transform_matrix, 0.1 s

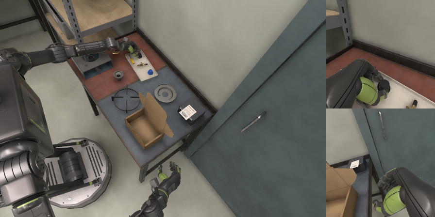R 492 -371 140, 19 75 -63, 97 -25 0, 34, tips 15 23 124, 21 71 125, 4 71 125, -12 72 122, -28 74 109. L 695 396 28, 53 -41 -74, -62 -79 -1, 11, tips 15 -29 124, 16 -65 125, 6 -45 63, -10 -41 57, -22 -41 51. Base. Camera 298 -475 997, 32 38 -87, 88 -46 13
right matrix: 0.155 0.969 0.193 0.492 0.616 -0.247 0.748 -0.371 0.773 0.003 -0.635 0.140; gripper: 0.034; thumb: 0.015 0.023 0.124; index: 0.021 0.071 0.125; middle: 0.004 0.071 0.125; ring: -0.012 0.072 0.122; little: -0.028 0.074 0.109
left matrix: 0.581 -0.615 0.532 0.695 -0.459 -0.788 -0.410 0.396 0.672 -0.006 -0.741 0.028; gripper: 0.011; thumb: 0.015 -0.029 0.124; index: 0.016 -0.065 0.125; middle: 0.006 -0.045 0.063; ring: -0.010 -0.041 0.057; little: -0.022 -0.041 0.051
base: 0.000 0.000 0.000

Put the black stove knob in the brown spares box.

right gripper: 0.033; thumb: 0.015 0.023 0.125; index: 0.021 0.071 0.126; little: -0.027 0.074 0.109
left matrix: 0.582 -0.615 0.532 0.693 -0.458 -0.788 -0.410 0.393 0.672 -0.005 -0.741 0.045; gripper: 0.000; thumb: 0.016 -0.042 0.120; index: 0.017 -0.052 0.121; middle: 0.006 -0.045 0.062; ring: -0.010 -0.043 0.056; little: -0.022 -0.042 0.050
